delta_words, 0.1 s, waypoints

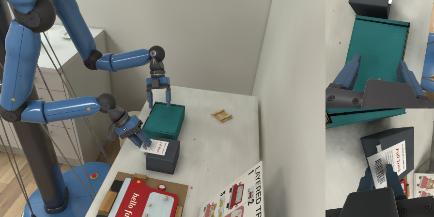R -71 772 832, 62 77 -15, 75 -64 -19, 26. L -15 728 1032, 6 85 -52, -96 20 21, 72. Base. Camera 853, 0 59 81, 100 0 0

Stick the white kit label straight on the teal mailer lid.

R right 1 up 12 cw 1 close 1 L right 39 down 2 away 28 tipaway 1 cw 1 tipleft 4 close 34 B499500500
